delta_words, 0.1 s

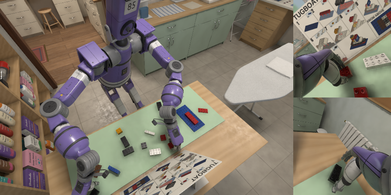R -292 800 55, 0 100 0, -48 0 -87, 88, tips 15 -5 125, 24 98 125, 6 98 125, -10 41 66. L 125 828 298, 0 100 0, -47 0 88, 26, tips 15 -25 124, 24 -65 126, 7 -66 125, -10 -41 58. Base. Camera 1729, -3 79 62, 100 3 0

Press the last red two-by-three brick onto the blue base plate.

R right 0 close 1t500500500i500500500m500500500r500500500 L right 8 up 17 away 18 cw 6 close 15t503470489i498516494m499513494r500500498
